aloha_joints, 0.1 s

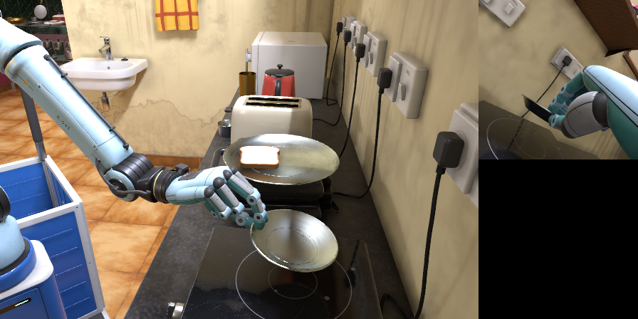R joints -35 9 10 119 9 -48 -6, 860 411 966, 70 38 -60, 53 29 80, 0, tips 18 48 147, 28 65 149, 7 65 149, -12 51 67, -26 50 60. Camera 1283 49 1362, -71 55 -44, 61 79 0
[-0.610, 0.150, 0.180, 2.073, 0.160, -0.836, -0.108, 0.00, 0.018, 0.048, 0.147, 0.028, 0.065, 0.149, 0.007, 0.065, 0.149, -0.012, 0.051, 0.067, -0.026, 0.050, 0.060]

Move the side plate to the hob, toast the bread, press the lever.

[-0.603, 0.196, 0.212, 2.062, 0.152, -0.890, -0.101, 0.00, 0.020, 0.065, 0.141, 0.026, 0.055, 0.145, 0.006, 0.054, 0.143, -0.012, 0.052, 0.066, -0.025, 0.049, 0.061]
